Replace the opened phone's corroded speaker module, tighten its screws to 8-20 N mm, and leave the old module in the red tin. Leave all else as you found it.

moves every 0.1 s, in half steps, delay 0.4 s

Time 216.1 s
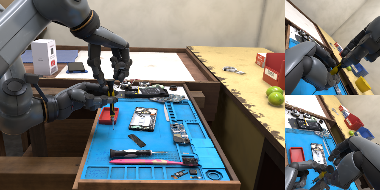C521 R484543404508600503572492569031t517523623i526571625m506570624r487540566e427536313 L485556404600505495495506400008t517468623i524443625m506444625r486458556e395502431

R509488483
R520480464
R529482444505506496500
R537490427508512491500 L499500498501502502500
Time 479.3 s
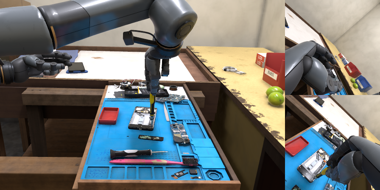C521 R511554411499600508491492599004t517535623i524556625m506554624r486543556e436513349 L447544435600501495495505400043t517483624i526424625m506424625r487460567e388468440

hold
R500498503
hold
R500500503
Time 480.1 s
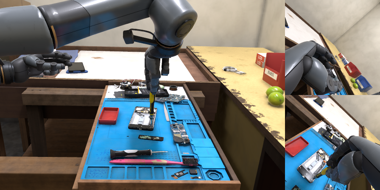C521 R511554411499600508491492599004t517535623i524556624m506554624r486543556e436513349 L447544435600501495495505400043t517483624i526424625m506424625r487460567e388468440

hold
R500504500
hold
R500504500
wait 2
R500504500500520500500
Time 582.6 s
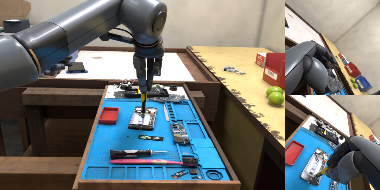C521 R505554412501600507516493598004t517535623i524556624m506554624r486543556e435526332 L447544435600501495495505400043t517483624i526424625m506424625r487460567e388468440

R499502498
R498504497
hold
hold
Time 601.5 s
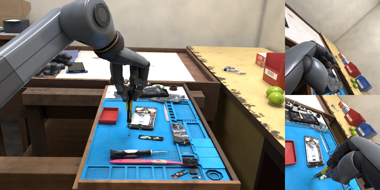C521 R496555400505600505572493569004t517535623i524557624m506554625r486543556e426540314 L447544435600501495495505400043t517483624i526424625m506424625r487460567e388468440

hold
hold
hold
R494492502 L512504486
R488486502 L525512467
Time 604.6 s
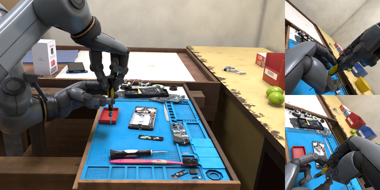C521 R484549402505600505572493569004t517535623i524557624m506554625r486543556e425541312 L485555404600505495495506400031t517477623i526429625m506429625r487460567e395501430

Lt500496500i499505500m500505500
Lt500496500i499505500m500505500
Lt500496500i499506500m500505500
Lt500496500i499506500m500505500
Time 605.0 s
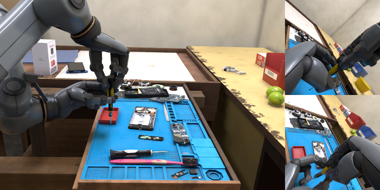C521 R484549402505600505572493569004t517535623i524557624m506554625r486543556e425541312 L485556404600505495495506400020t517473623i525436625m506436625r487460567e395501430

Lt500496500i500502500m500505500
Lt500501500i500500499m500505500
Lt500497499i500504499m500501499
Lt501491498i499508498m500503498r500500498
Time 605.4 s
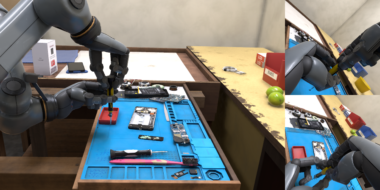C521 R484549402505600505572493569004t517535623i524557624m506554625r486543556e425541312 L484556404600505495495506400010t517468623i525441625m506442625r487460567e395501430

Lt501485495i499510497m500505496r500500497
Lt502485495i499510497m500506497
Lt502485495i499511496m500507497r500500497
Lt502487496r500500497
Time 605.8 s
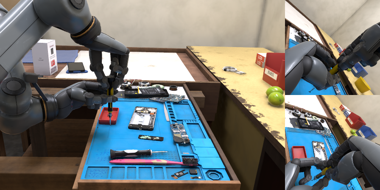C521 R484548402505600505572493569004t517535623i524557624m506554625r486543556e425541312 L485556404600505495495506400007t517467623i524442625m506444625r487460567e395501430

Lr500500497
Lr500500497
hold
Rt500504499i500498500m500498499 Lr500500497
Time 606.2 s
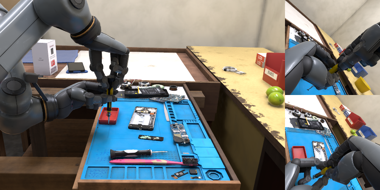C521 R484548402505600505572493569004t517535623i524557624m506554625r486543556e425541312 L485556404600505495495506400003t517464623i524444625m506446624r487460563e395501430

Rt500501500i500499500m500499500
Rt500499500i500501500m500501500
Rt500498500i500502500m500502500 Lr500499499
R498500501t500498500i500503500m500503500
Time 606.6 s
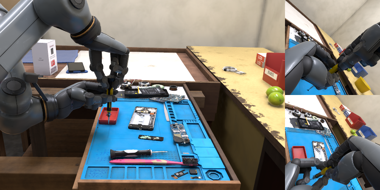C521 R484548402505600505572493569004t517535623i524557624m506554625r486543556e425541312 L485556404600505495495506400003t517464623i524444625m506446624r487460560e395501430

Rt500497500i500503500m500503500
Rt500492500i501508500m500513500r500498504 Lm500505498r500499499
Rt500489500i501511500m500515500r500499505
Rt500493500m500512500r500499505
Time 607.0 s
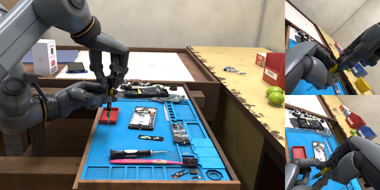C521 R484548402505600505572493569008t517532624i525558625m506555625r486543556e425541312 L484556404600505495495506400003t517464623i524444625m506446624r487459558e395501430

Rm500505500r500499506
hold
Rr500499504
R500492500t500501500r500499503
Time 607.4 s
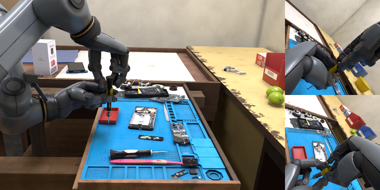C521 R484548403505600505572493569028t517524624i525567625m506568625r487542560e425541312 L484556404600505495495506400003t516464623i524444625m506446624r487458557e395501430

R500480500
R500466500
R499456498
R499462498
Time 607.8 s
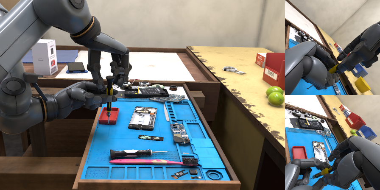C521 R484548403505600505572493569032t517522624i526571625m506571625r487541565e425540312 L484556404600505495495506400003t516464623i524444625m506446624r487458557e395501430

hold
R500496500
hold
hold
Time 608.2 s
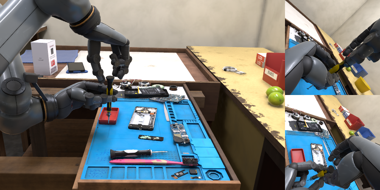C521 R484541402505600506572492569031t517523624i526571625m506571625r487540567e427537313 L484556404600505495495506400003t516464623i524444625m506446624r487458557e395501430

R505488491502500499500
R515478478503500498500
R530482464505498493500
R545494454508496491500 L499500498501502502500
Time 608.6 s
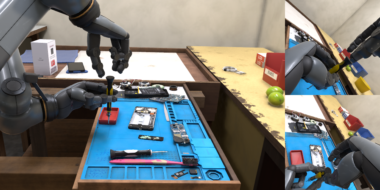C521 R484540402505600505572493569031t517523624i526571625m506571625r487540567e427537313 L485556404600505495495506400003t516464623i524444625m506446624r487458557e395501430

R558502441510496490500 L498498497509510511500e500468497
R562500436513496490500 L499494496519518521500
R565498434513496487500 L498492494524522527500
R565500434513496487500 L498492494524524527500
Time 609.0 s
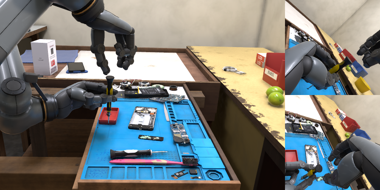C521 R490536395509599509571487569031t517523624i526571625m506571625r487540567e426536309 L484556404600505495494507400003t516464623i524444625m506446624r487458557e395501431

R565502434513496487500 L498494494522524528500
R566500435513496487500 L499494493522522528500
R563500438511498489500 L499494493524524527500
R558500441510498490500 L499494493524524527500
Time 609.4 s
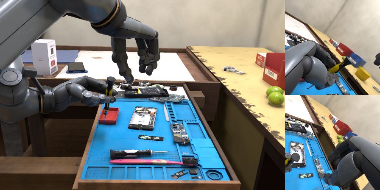C521 R504537382517597519567474570031t517523624i526571625m506571625r487540567e422538302 L484555402595525482477519405003t516464623i524444625m506446624r487458557e394490433

R549500449510498490500 L501492494524524527500
R539500459508498491500 L499492493524524527500
R528500470505498493500 L498494491524524527500
R521498481 L501494492522524528500
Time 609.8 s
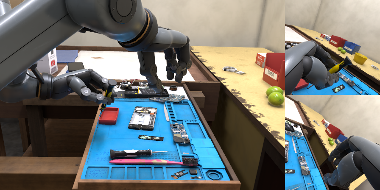C521 R518537368524593528563463569031t517523624i526571625m506571625r487540567e421537299 L483555400584547473456528415003t516464623i524444625m506446624r487458557e392480437

R511500491500500497500 L502494493522524528500
L501500492524524527500
L500508490524524527500
L501514489524524527500
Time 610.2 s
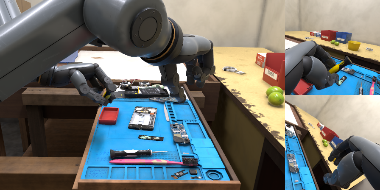C521 R525537361528590532560457568031t517523624i526571625m506571625r487540567e422536299 L483554398567568470436531430003t516464623i524444625m506446624r487458557e389472439

L501524489524524527500t503486495r500499500
R500500500 L501530489524524527500
L501534489523524525500e513530507
L501538489521524527500e516544518
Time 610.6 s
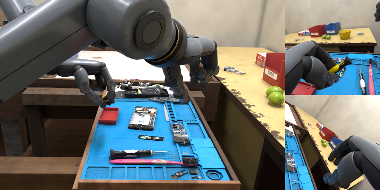C521 R526537361529590532559457568031t517523624i526571625m506571625r487540567e422536299 L482557396546585474419527447003t516464623i524444625m506446624r487458557e388468438

L501540489522524528500e518552514
L500540487524524527500
L500540490519520521500
L499536493514514514500t503487496
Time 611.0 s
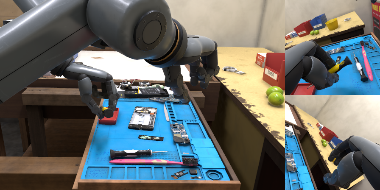C521 R526537361529590532559457568031t517523624i526571625m506571625r487540567e422536299 L482564394524596483407517466002t517464623i524444625m506446624r486457557e390474439

L500532497509508508500
L499528498504504505500
L499524498
L499520498t502490497i499508497m500504498
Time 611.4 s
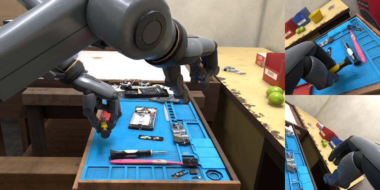C521 R526537361529590532560457568031t517523624i526571625m506571625r487540567e422536299 L482573392506600495402505481002t517464623i524444625m506446624r486457557e393484439

L500512500t501497499i500503499m500501499
Lt500501500i500499500m500499500
Lt500501500m500498500
Lt500501500i500498500m500498500
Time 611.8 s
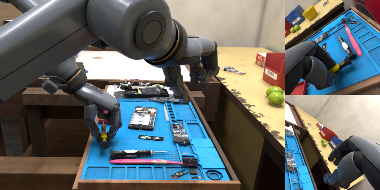C521 R526537361529590532559457568031t517523624i526571625m506571625r487540567e422536299 L482579392504600496402503483002t517464623i524444625m506446624r486457557e394489437

Lt500502500i500498500m500497500
Lt500505500i501494500m500494500r500501501
Lt500505500m500493500r500501505
Lr500503507
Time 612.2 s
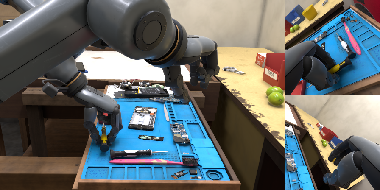C521 R526537361529590532559457568031t517523624i526571625m506571625r487540567e422536299 L482579392504600496402503483006t517466623i524442625m506444624r486457557e394489437

Lr500502507
Lt500504501i500497500m500496501r500501505
Lt500507501i501493500m500493501r500500503
Lt500505500
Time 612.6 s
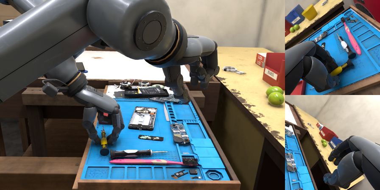C521 R526537361529590532559457568031t517523624i526571625m506571625r487540567e422536299 L482579392504600496402503483017t517471623i525437625m506438624r487459561e394489437

Lm500496500r500500501
hold
hold
hold
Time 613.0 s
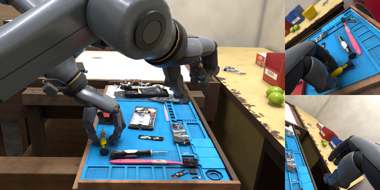C521 R526537361529590532559457568031t517523624i526571625m506571625r487540567e422536299 L482579392504600496402503483028t517476624i525431625m506431625r487460566e394489437

hold
hold
hold
Rt500496501i500505501m500496498
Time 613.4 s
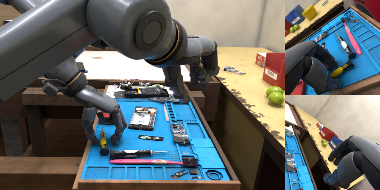C521 R526537361529590532559457568031t517523624i526571625m506571625r487540567e422536299 L482579392504600496402503483030t516477623i526430625m506430625r487460566e394489437

Rt500485501i502516502m500483486
Rt500473500i502527500m500476470
Rt501469498i503528498m500478457
Rt500477497i502519497m500489468
Ri501509498m500497483
Rm500499494
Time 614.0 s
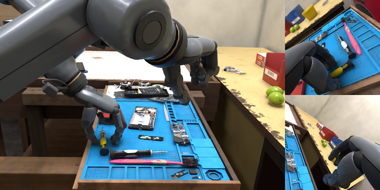C521 R526537361529590532559457568039t517515625i527581627m506559617r487540567e422536299 L482579392504600496402503483030t516477623i526430625m506430625r487460566e394489437

Rm500501496
Ri500499500
Rt500504501i499495501m500501498 L500490500
Rt500505502 L500474500
